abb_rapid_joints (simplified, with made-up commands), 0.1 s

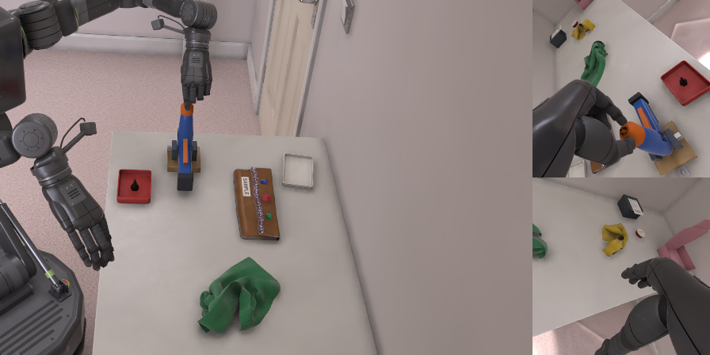R joints 97 27 -70 82 -119 89 -130, 603 -120 302, 0 0 -100, 100 0 0, 96, tips 15 -12 123, 21 106 124, 4 106 125, -13 107 122, -28 104 102. L joints 114 101 -100 111 113 -72 -39, 341 432 206, 0 0 -100, -68 73 0, 9, tips 15 -29 125, 15 -63 126, 6 -44 71, -10 -40 63, -21 -40 57. Torso joints 281. Base. Camera 1340 -702 1316, -40 63 -66, 77 63 13
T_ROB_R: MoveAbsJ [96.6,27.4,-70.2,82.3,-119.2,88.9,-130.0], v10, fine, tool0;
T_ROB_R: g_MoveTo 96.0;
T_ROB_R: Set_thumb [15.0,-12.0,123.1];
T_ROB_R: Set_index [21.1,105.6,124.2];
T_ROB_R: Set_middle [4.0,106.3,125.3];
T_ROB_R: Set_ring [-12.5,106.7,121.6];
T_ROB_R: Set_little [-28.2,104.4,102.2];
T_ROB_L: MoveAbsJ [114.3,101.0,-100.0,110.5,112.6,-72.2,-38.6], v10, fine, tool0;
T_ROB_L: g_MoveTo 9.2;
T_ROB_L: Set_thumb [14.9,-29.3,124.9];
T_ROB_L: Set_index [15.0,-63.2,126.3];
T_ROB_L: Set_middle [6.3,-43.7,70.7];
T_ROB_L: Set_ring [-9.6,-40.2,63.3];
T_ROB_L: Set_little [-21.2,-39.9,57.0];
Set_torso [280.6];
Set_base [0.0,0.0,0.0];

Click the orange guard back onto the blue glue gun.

T_ROB_R: MoveAbsJ [96.6,27.3,-70.3,82.1,-119.2,88.9,-130.0], v10, fine, tool0;
T_ROB_L: MoveAbsJ [113.5,101.2,-101.0,110.6,112.4,-70.9,-39.5], v40, fine, tool0;
T_ROB_L: g_MoveTo 0.0;
T_ROB_L: Set_thumb [15.8,-39.6,122.6];
T_ROB_L: Set_index [16.2,-54.2,124.0];
T_ROB_L: Set_middle [6.3,-43.7,70.4];
T_ROB_L: Set_ring [-9.7,-40.2,63.6];
T_ROB_L: Set_little [-20.8,-39.8,57.4];
Set_base [0.0,-0.1,0.0];
